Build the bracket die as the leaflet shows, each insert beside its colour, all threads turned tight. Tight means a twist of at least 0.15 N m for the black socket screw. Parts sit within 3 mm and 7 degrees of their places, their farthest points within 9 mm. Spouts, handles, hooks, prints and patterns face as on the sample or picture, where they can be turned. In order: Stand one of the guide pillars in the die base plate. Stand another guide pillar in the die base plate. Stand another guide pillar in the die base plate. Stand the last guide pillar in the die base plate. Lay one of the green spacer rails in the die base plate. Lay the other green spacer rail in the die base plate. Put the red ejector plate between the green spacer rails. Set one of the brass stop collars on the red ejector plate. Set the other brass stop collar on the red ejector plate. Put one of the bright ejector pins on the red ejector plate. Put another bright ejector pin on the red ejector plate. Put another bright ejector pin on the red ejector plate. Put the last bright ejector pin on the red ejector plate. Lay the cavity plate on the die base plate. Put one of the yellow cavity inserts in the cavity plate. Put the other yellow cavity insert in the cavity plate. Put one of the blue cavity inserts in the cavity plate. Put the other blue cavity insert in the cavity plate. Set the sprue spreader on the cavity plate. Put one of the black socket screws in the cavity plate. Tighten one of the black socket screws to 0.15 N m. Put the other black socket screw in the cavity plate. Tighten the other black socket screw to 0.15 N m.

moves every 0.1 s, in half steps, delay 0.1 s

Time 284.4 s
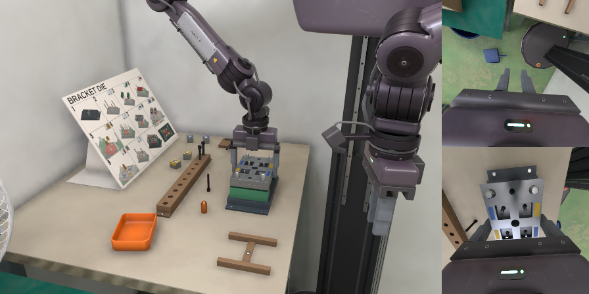C523 R520621476500600500596500472100e464504512 L561592374500600500513500599024e609484331

R506492501
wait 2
R504500502500500500510
hold
R504498502
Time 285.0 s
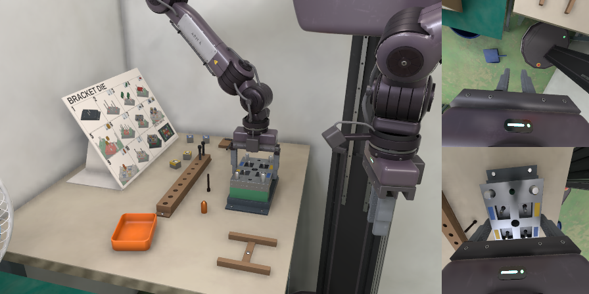C523 R520621476500600501596501472100e464505511 L561592374500600500513500599024e609484331

hold
R500498502
R500496502
R500482500
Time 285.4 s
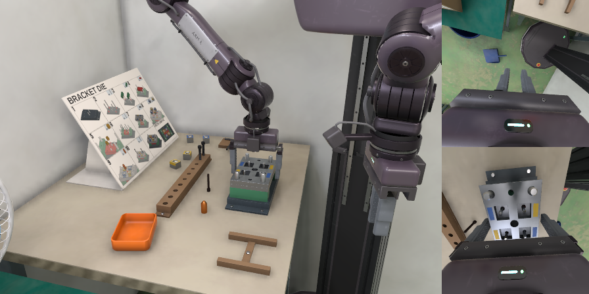C523 R520621477500600501596500472110e464505511 L561592374500600500513500599024e609485331

R500468500500500500460
R502458498500500500460
R505454493500500500460
R509462477
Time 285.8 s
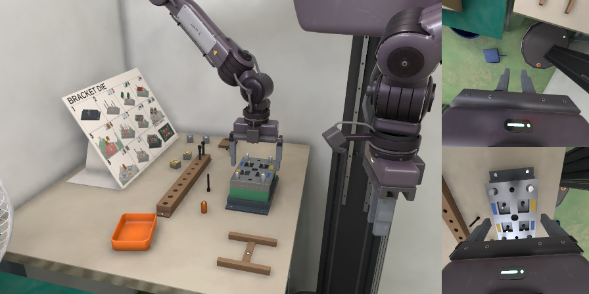C523 R520614476500600501596500472110e464501513 L561592374500600500513500599024e609485331

R511474459500500500460
R513488447500500500460
R513498443500500500460
R512500451500500502460
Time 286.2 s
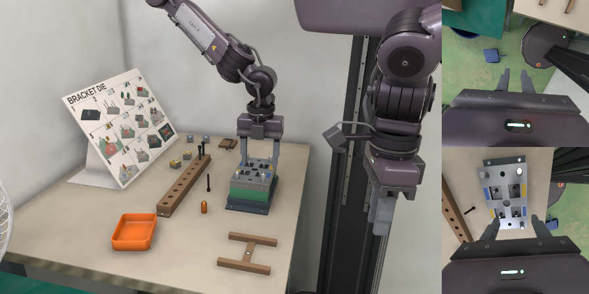C523 R523609466500600500596500472062e463503511 L561592374500600500513500599024e609485331

R510500467500500502460
R508502485500500500460
hold
R502502502
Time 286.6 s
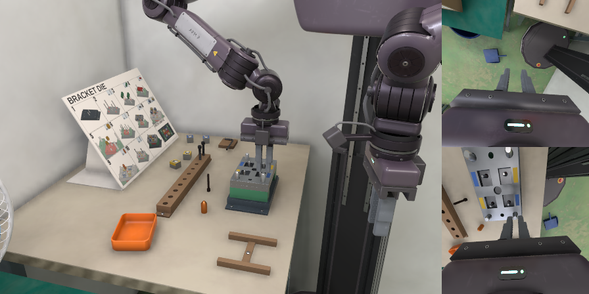C523 R524610460500600500596500472004e463511505 L561592374500600500513500599024e609485331

hold
hold
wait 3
R500500502
hold
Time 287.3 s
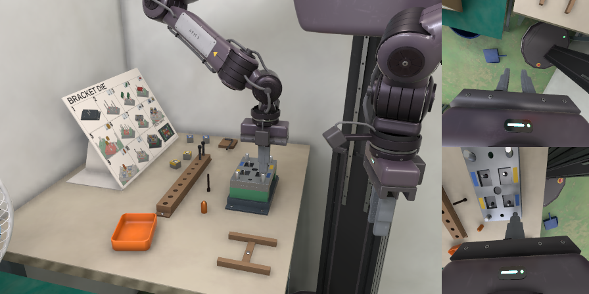C523 R524610460500600500596500472000e464511504 L561592374500600500513500599024e609485331

hold
hold
R500502502
R500506502
R502512502
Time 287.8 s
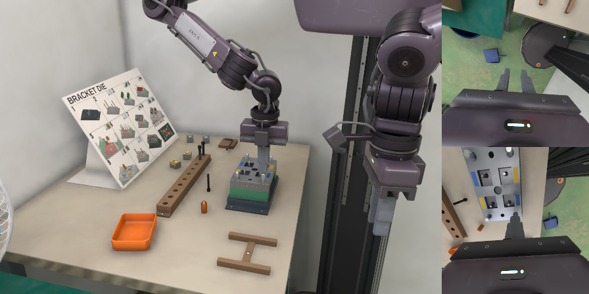C523 R524610460500600500596500472000e463511505 L561592374500600500513500599024e609485331

R502516500
R502520500
R502526500
R502526502
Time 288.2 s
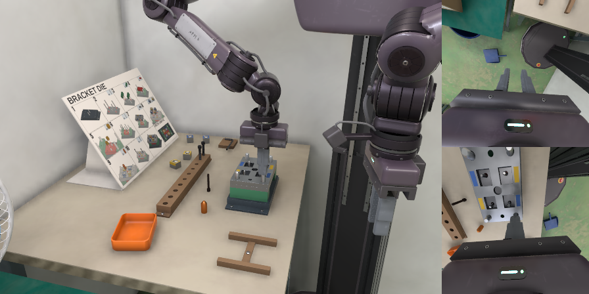C523 R524612460500600500596500472000e464511504 L561592374500600500513500599024e609484331

R500522502
hold
hold
R500504502500500500540
R500490502500500500540
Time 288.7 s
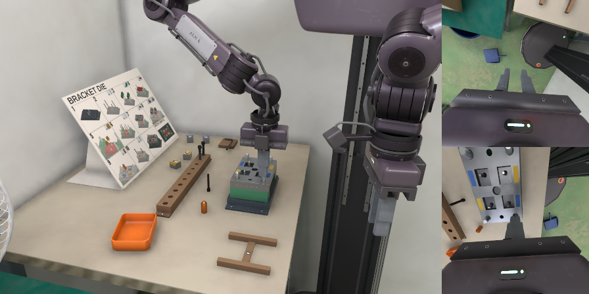C523 R524613459500600500596500473000e464512504 L561592374500600500513500599024e609485331

R500474502500500500540
R502468502500500500540
R502478502500500500531
hold
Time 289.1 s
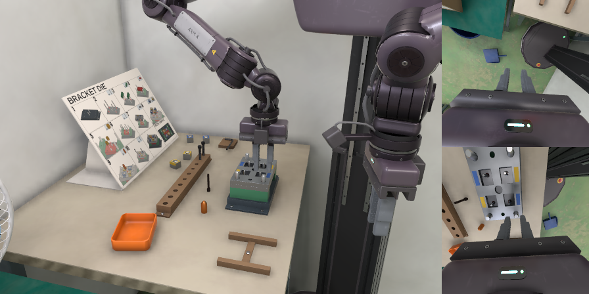C523 R524608460500600500596500472028e463510505 L561592374500600500513500599024e609485331

hold
hold
hold
hold
R493502511500510502500
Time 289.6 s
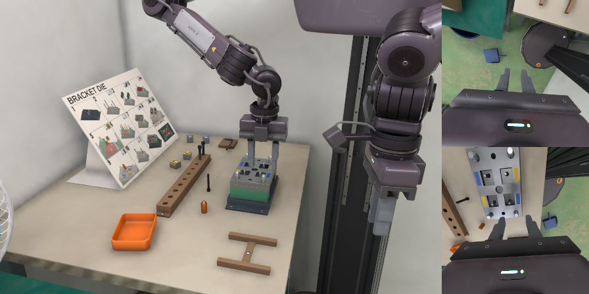C523 R524607460500600500596500473044e463510505 L561592374500600500513500599024e609484331

R479504523500522502500
R460506543500538500500
R444510559500552498500
R435512566500558500500
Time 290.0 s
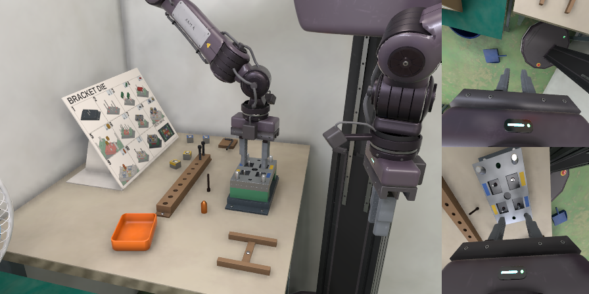C523 R517608466500600501588500452044e463503511 L561592374500600500513500599024e609484331

R431512566500560500500
R433512566500562500500
R433512566500562502500
R433512566500562500500
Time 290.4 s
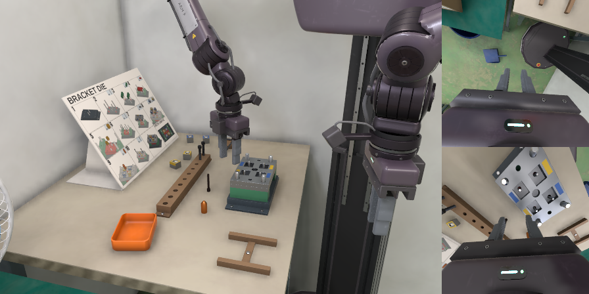C523 R501611481500600500556500417044e464486520 L561592374500600500513500599024e609484331

R433514566500562500500
R433514568500562500500
R435514568500562500500
R433512566502562500500
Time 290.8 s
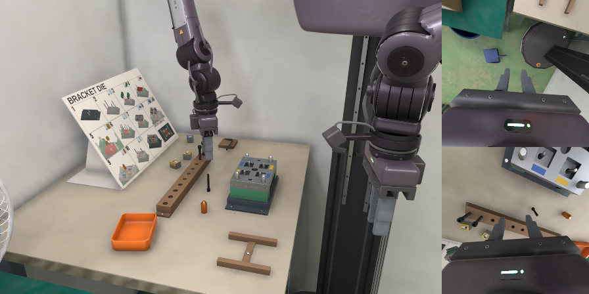C523 R485614496500600500512500401044e466476523 L561592374500600500513500599024e609484331

R433512564502562500500
R433514564500562502500
R435514564502562502500
R442518557502558500500
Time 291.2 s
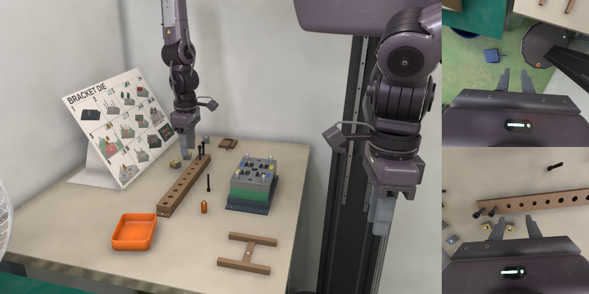C523 R470618510500600500465500406044e467473523 L561592374500600500513500599024e609484331

R456522547500550500500
R472526531500530500500
R486526514
R498516504
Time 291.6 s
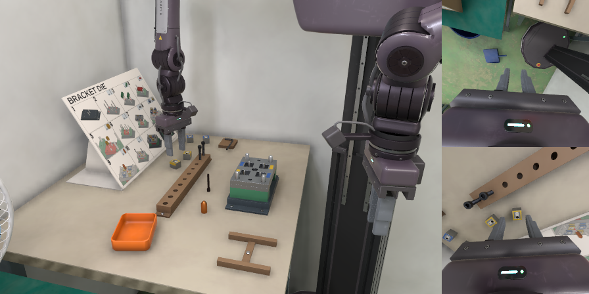C523 R461623519501600500438500421044e466477523 L561592374500600500513500599024e609484331

hold
hold
hold
hold
R500512498500498502500
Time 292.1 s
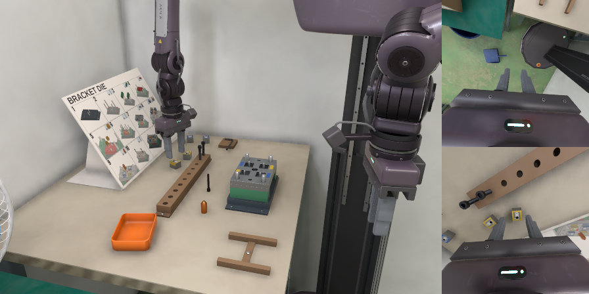C523 R460624519500600500439500421044e466479522 L561592374500600500513500599024e609484331

R499524496
R500530498500498500500
R502528498500498500460
R502518498500500500460
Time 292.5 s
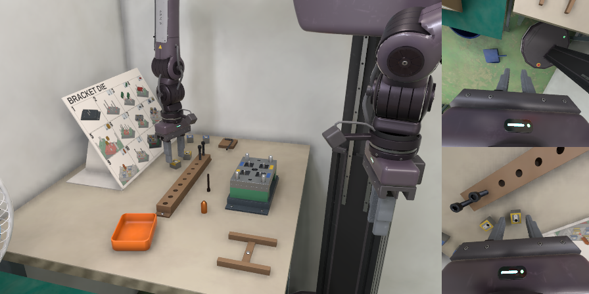C523 R460629518500600500440500420044e465484521 L561592374500600500513500599024e609484331

R502506500500500500460
R502500500
R502500500500500502461
hold
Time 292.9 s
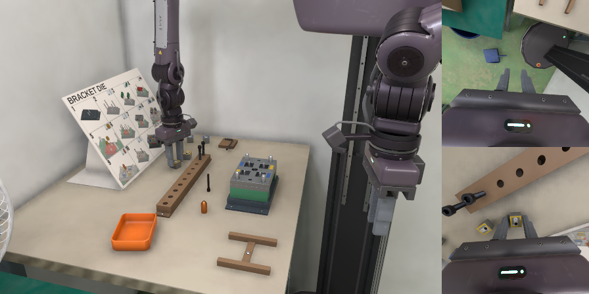C523 R460632518500600500440500420025e465487520 L561592374500600500513500599024e609484331

hold
hold
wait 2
R502484500
R504468499
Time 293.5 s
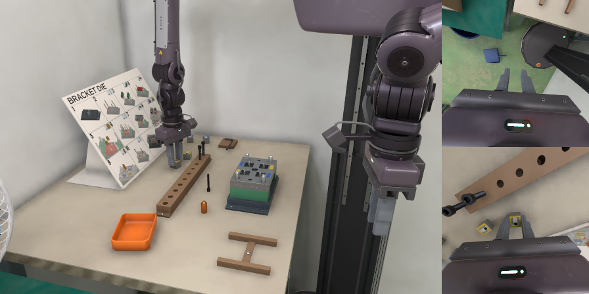C523 R460632518500600500440500420024e465487520 L561592374500600500513500599024e609484331

R517446490500506500500
R535432480500514500500
R556440469500528500500e516446518
R576458459500540500500e514470514
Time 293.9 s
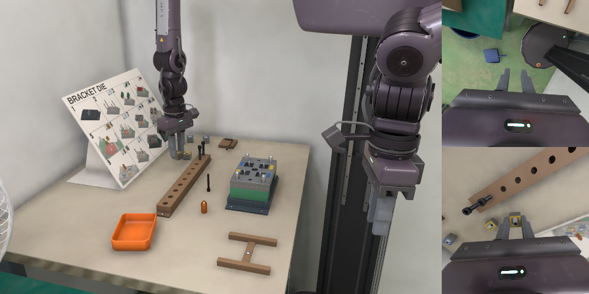C523 R463621516500600500436500423024e466476523 L561592374500600500513500599024e609484331

R583470454500544500500e507484507
R587476455500544500500e504498502
R585478452500544500500
R587478453500544498500
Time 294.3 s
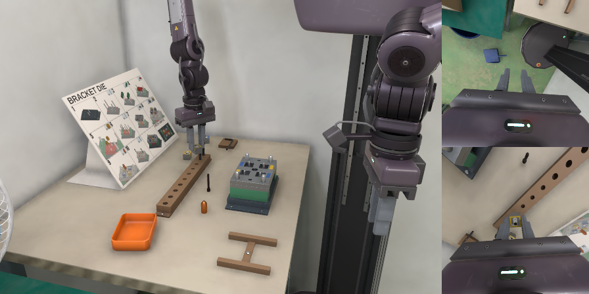C523 R481614507499600500415500448024e468472525 L561592374500600500513500599024e609484331

R587478455500544500500
R587478455500544500500
R585476452500544500500
R587478453500544500500
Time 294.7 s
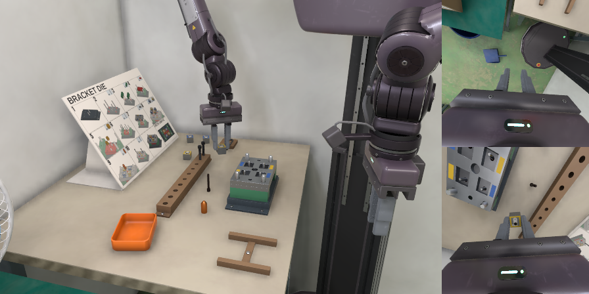C523 R499609496500600500402500480024e467475524 L561592374500600500513500599024e609485331

R587478455500542500500
R585480454500542500500
R574494461500540500500
R561508468500532500500
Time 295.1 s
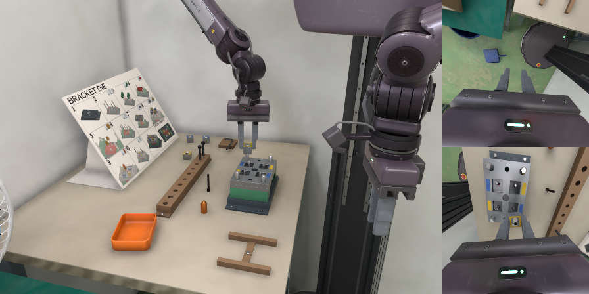C523 R518605486500600501401500513024e465486521 L561592374500600500513500599024e609485331

R539520481498518500500
R519524492
R508516499
R502504500
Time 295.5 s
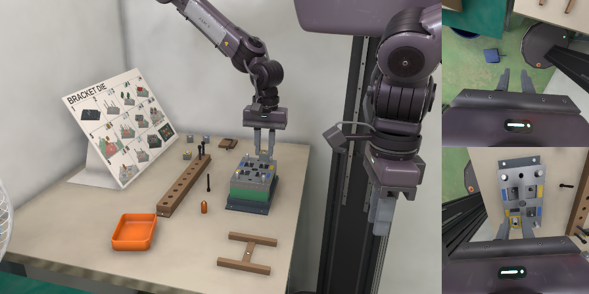C523 R527609481500600500404500529024e465499517 L561592374500600500513500599024e609485331

hold
R502498500
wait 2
R504500502
R503502504500498500500
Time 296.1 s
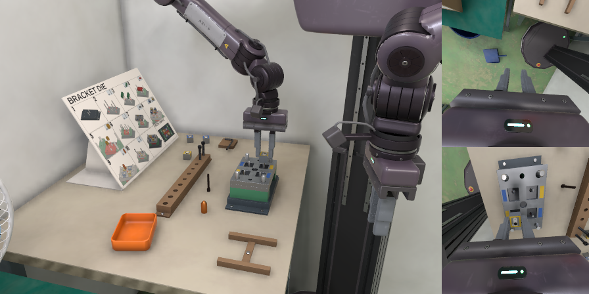C523 R527609481500600500404500528024e465500517 L561592374500600500513500599024e609485331

R501502504
R501502504
R502504502
R504506501
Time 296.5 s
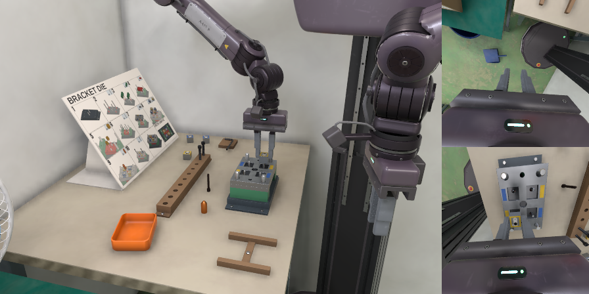C523 R527610481500600500404500528024e466500517 L561592374500600500513500599024e609485331

R504506501
R504508501e497508490
R502512500
R500522502
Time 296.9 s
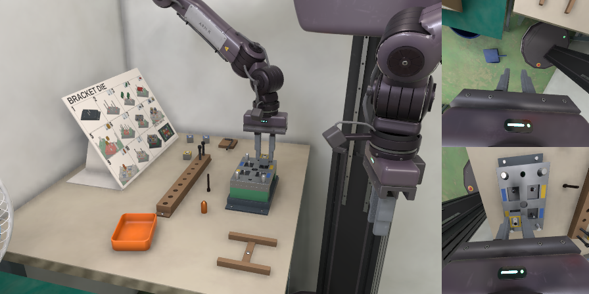C523 R527611481500600500404500527024e465501515 L561592374500600500513500599024e609484331

R498530502
R496538503
R496538503
R495534505
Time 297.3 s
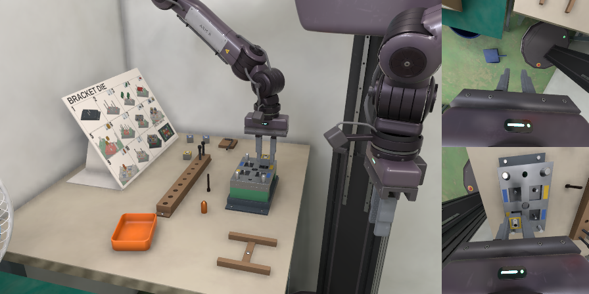C523 R528614481500600500404500528024e465503514 L562592374500600500513500599024e609485331

hold
hold
R502500500
R502496500
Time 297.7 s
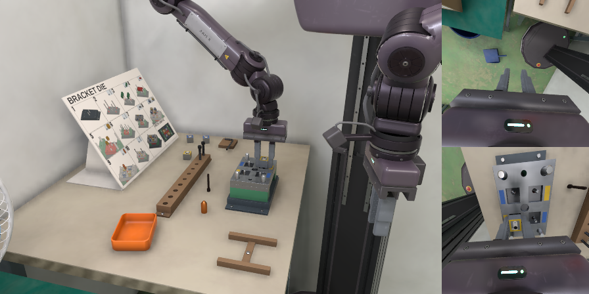C523 R527617481500600500404500528024e466505514 L561592374500600500513500599024e609485331

R502494500
hold
R502498502
hold
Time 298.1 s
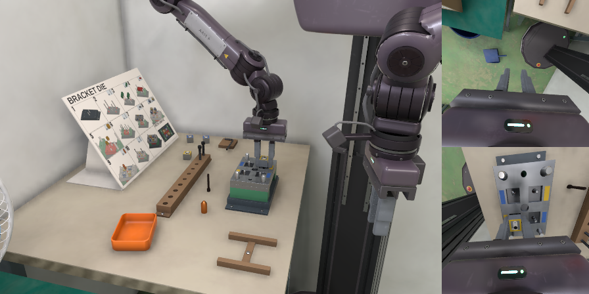C523 R527617481500600500404500528024e466505514 L561592374500600500513500599024e609484331

R502498502
R502492502
R502488500
R504486501
R504486501
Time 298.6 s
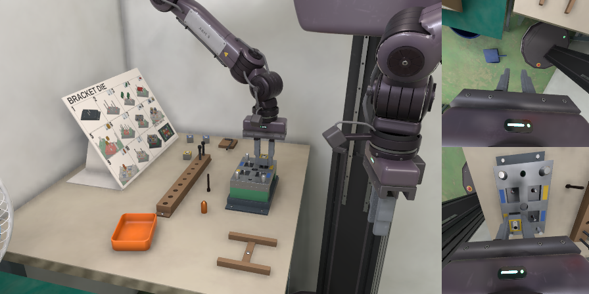C523 R527615481500600500404500528024e465504514 L561592374500600500513500599024e609484331

hold
R502496500
hold
hold
R502502500496500501500
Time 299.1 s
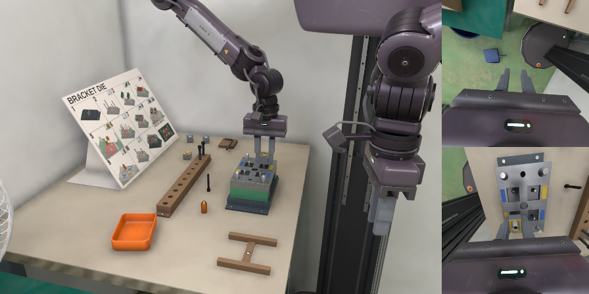C523 R527613481500600500404500528024e465503515 L561592374500600500513500599024e609484331

R502504500494500503500
R502504500496500503500
R502506500
R502508500
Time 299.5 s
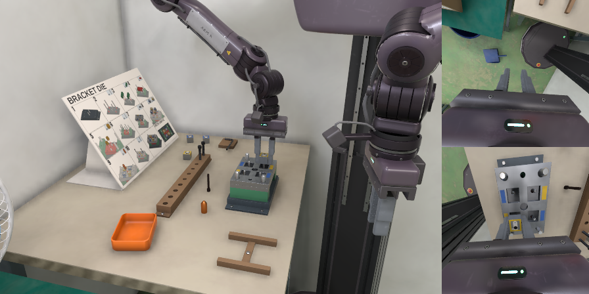C523 R527614481499600497404500527024e466504515 L561592374500600500513500599024e609484331

R502510500
R502514502
R502518502
R504520501
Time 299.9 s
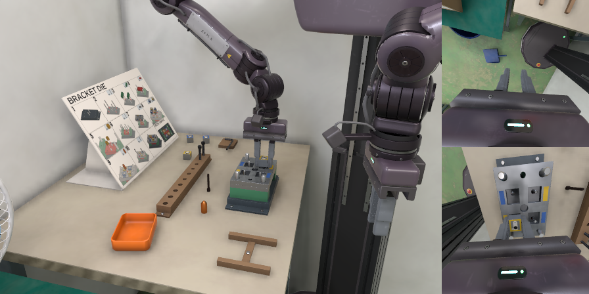C523 R527617481498600497404499528024e466505514 L561592374500600500513500599024e609484331

R504528501
R504534501
R504540501
hold
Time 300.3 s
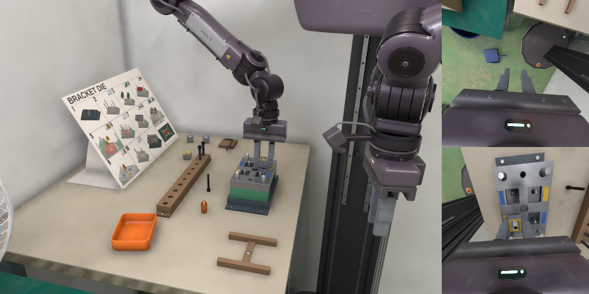C523 R527617481499600498404499528024e466505514 L561592374500600500513500599024e609484331

R502498502500500500500
L502498502
hold
hold
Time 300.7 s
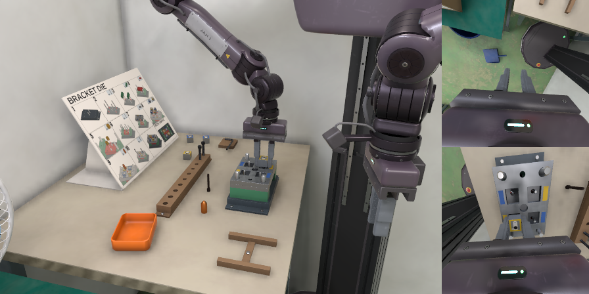C523 R526617481499600499404499528024e466505514 L561592374500600500513500599024e609485331

hold
R502492500
R502486500
R502482502
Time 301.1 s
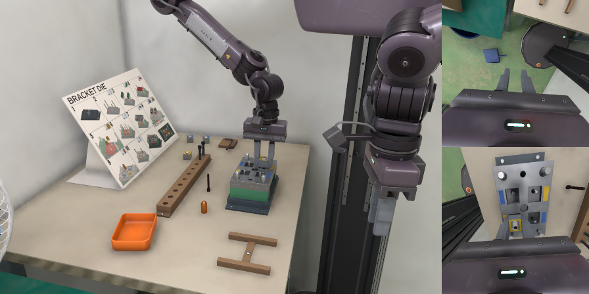C523 R527616481499600499404499528024e466505514 L561592374500600500513500599024e609485331

R502484502
R502490500
hold
hold
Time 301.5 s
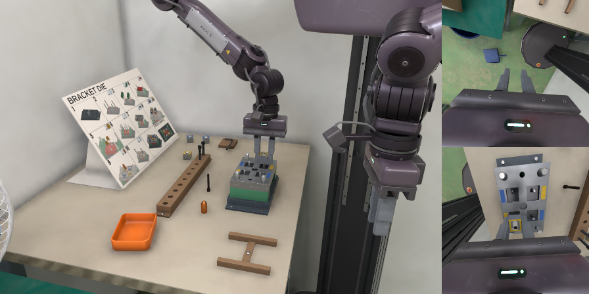C523 R527614481499600499404499528024e466503515 L561592374500600500513500599024e609485331

hold
R504500501
R504502501
R504506502
R504508502
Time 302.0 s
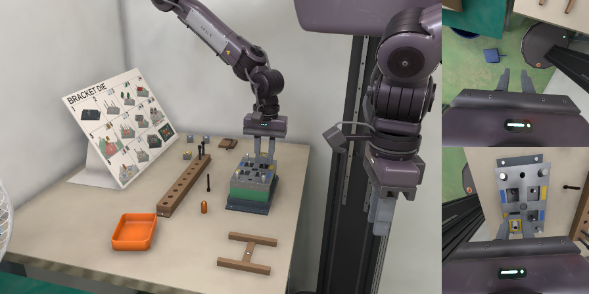C523 R527614481499600499404499528024e466503515 L561592374500600500513500599024e609485331

R504508502
R502510500
R502514500
R502518502
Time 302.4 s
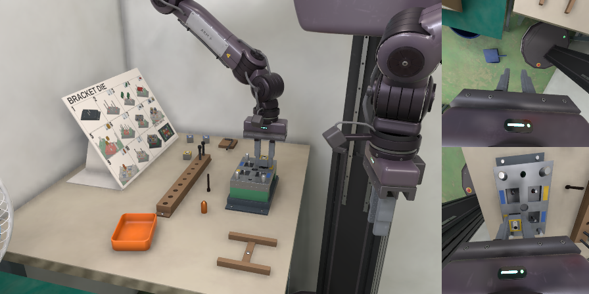C523 R527617481499600499404499528024e466505514 L561592374500600500513500599024e609485331

R504520502
R504528502498498500500
R504534502
R504540502
hold
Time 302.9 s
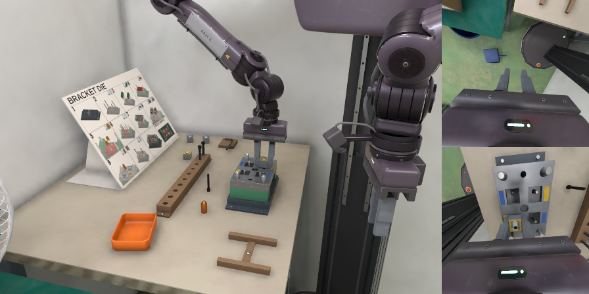C523 R527617481499600500404499528024e466505514 L561592374500600500513500599024e609485331

R502500502500500500500
hold
hold
hold
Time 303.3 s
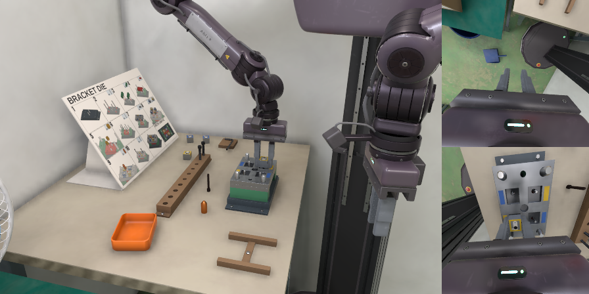C523 R527617481499600500404499528024e466505514 L561592374500600500513500599024e609485331

L502500500
R502496500
R502490500
R502484502
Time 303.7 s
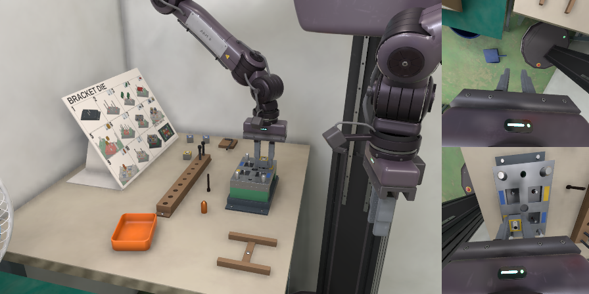C523 R527617481499600500404499528024e466505514 L561592374500600500513500599024e609485331

R502482502
R504486501
R504492501
hold
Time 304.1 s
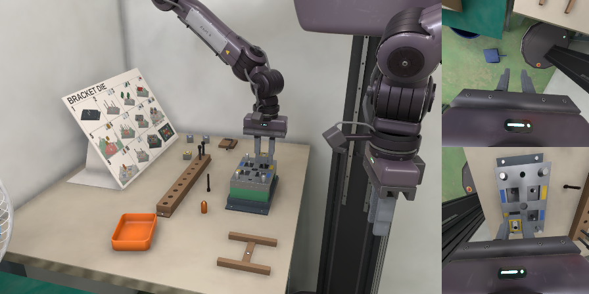C523 R527614481499600500404499528024e466503515 L561592374500600500513500599024e609485331

hold
R502502500496500501500
R502504500494500501500
R502504502
